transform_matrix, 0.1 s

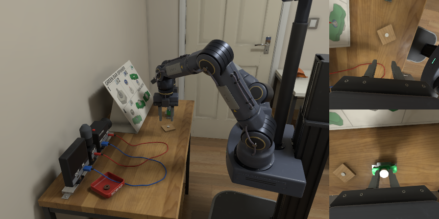R 524 -117 59, 0 -1 -100, 22 -98 0, 25. L 462 105 103, 0 0 -100, -96 -27 0, 42. Base. Camera 118 1050 631, 32 -84 -43, -94 -34 -1
right matrix: 0.976 0.217 -0.001 0.524 0.217 -0.976 -0.005 -0.117 -0.002 0.005 -1.000 0.059; gripper: 0.025
left matrix: 0.273 -0.962 -0.002 0.462 -0.962 -0.273 -0.002 0.105 0.001 0.002 -1.000 0.103; gripper: 0.042
base: 0.000 0.000 0.000

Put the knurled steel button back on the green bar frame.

right matrix: 0.976 0.217 -0.001 0.524 0.217 -0.976 -0.005 -0.119 -0.002 0.005 -1.000 0.059; gripper: 0.000
left matrix: 0.273 -0.962 -0.001 0.462 -0.962 -0.273 -0.002 0.103 0.001 0.001 -1.000 0.103
